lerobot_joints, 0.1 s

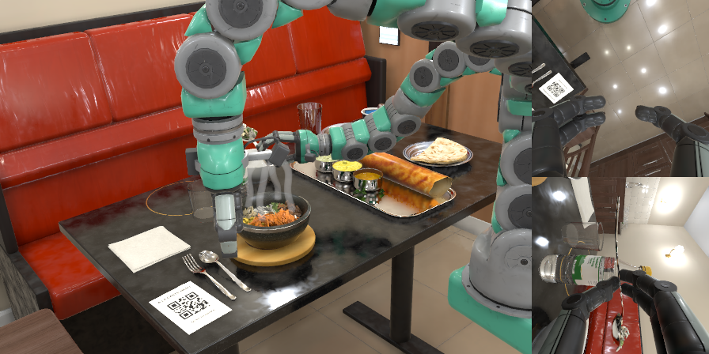R joints -23 23 4 20 -55 -22 19, 788 288 151, 44 90 0, -10 5 99, 0, tips 0 -8 145, 12 5 144, -12 6 147. L joints 37 0 29 17 -60 34 -83, 134 706 331, 0 0 -100, -90 44 0, 36, tips 0 27 129, 12 -26 131, -12 -26 130. Camera -463 977 711, 80 -44 -41, -51 -86 -7
{"right_j1.pos": -23.5, "right_j2.pos": 22.8, "right_j3.pos": 4.2, "right_j4.pos": 19.5, "right_j5.pos": -54.7, "right_j6.pos": -22.1, "right_j7.pos": 18.5, "right_grip.pos": 0, "right_thumb_x.pos": 0.0, "right_thumb_y.pos": -7.8, "right_thumb_z.pos": 145.2, "right_index_x.pos": 11.5, "right_index_y.pos": 5.0, "right_index_z.pos": 144.1, "right_middle_x.pos": -11.5, "right_middle_y.pos": 6.4, "right_middle_z.pos": 147.0, "left_j1.pos": 36.6, "left_j2.pos": 0.2, "left_j3.pos": 29.1, "left_j4.pos": 16.7, "left_j5.pos": -60.1, "left_j6.pos": 33.8, "left_j7.pos": -83.1, "left_grip.pos": 28, "left_thumb_x.pos": 0.0, "left_thumb_y.pos": 27.0, "left_thumb_z.pos": 129.2, "left_index_x.pos": 11.5, "left_index_y.pos": -25.7, "left_index_z.pos": 130.6, "left_middle_x.pos": -11.5, "left_middle_y.pos": -25.8, "left_middle_z.pos": 130.4}

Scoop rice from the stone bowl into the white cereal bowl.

{"right_j1.pos": -23.5, "right_j2.pos": 22.8, "right_j3.pos": 4.2, "right_j4.pos": 19.5, "right_j5.pos": -54.6, "right_j6.pos": -22.1, "right_j7.pos": 18.3, "right_grip.pos": 0, "right_thumb_x.pos": 0.0, "right_thumb_y.pos": 13.9, "right_thumb_z.pos": 133.6, "right_index_x.pos": 11.5, "right_index_y.pos": -21.2, "right_index_z.pos": 126.0, "right_middle_x.pos": -11.5, "right_middle_y.pos": -6.4, "right_middle_z.pos": 140.4, "left_j1.pos": 36.6, "left_j2.pos": 0.2, "left_j3.pos": 29.1, "left_j4.pos": 16.7, "left_j5.pos": -60.2, "left_j6.pos": 33.8, "left_j7.pos": -83.1, "left_grip.pos": 28, "left_thumb_x.pos": 0.0, "left_thumb_y.pos": 27.0, "left_thumb_z.pos": 129.2, "left_index_x.pos": 11.5, "left_index_y.pos": -25.8, "left_index_z.pos": 130.5, "left_middle_x.pos": -11.5, "left_middle_y.pos": -25.9, "left_middle_z.pos": 130.3}
